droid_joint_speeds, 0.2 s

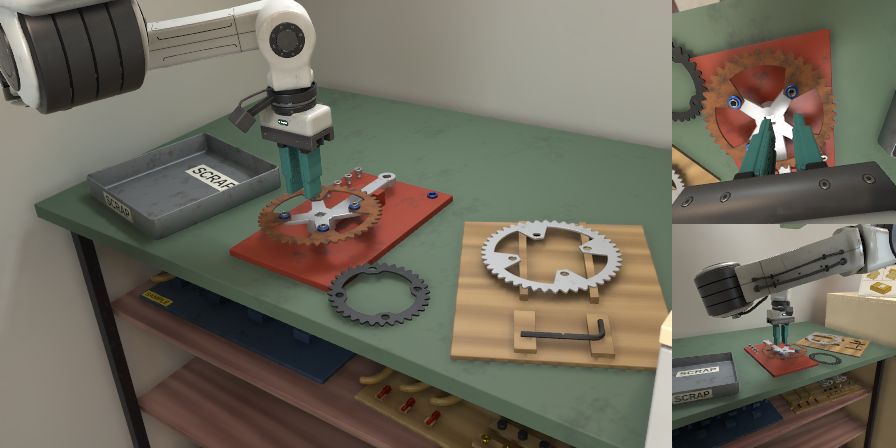R joints -88 73 94 117 -73 -94 -44, 655 168 94, 0 0 -100, -25 97 0, 24. Torso joints 524. Base. Camera 131 -680 575, 49 72 -48, 80 -60 -9

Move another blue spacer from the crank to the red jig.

[-0.35, -0.04, 0.14, 0.26, 0.09, 0.02, 0.07, 0.75, 0.000, 0.000, 0.000, 0.00]
